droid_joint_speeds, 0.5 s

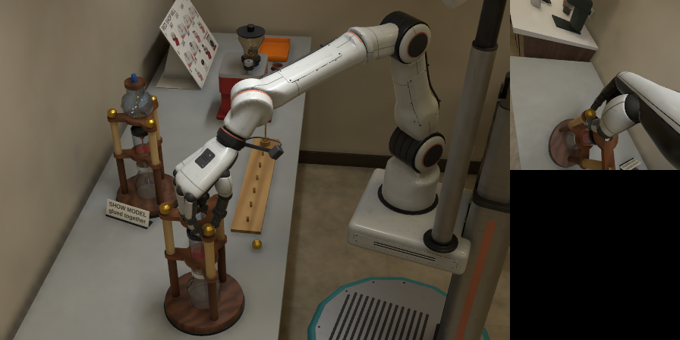R joints -55 12 91 -10 47 -16, 416 550 329, 1 0 -100, 54 84 0, 9, tips 20 45 176, 23 87 178, 9 63 99, -14 59 88, -31 58 79. Torso joints 471. Base. Camera -103 1466 1244, 32 -74 -59, -92 -40 -1

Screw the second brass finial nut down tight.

[0.00, 0.00, 0.00, 0.00, 0.00, 0.00, 0.90, -0.032, -0.026, 0.007, 0.020, 0.027, 0.006, 0.000, 0.000, 0.000, 0.000, 0.000, 0.000, 0.000, 0.000, 0.000, 0.000, 0.000, 0.000, 0.000]
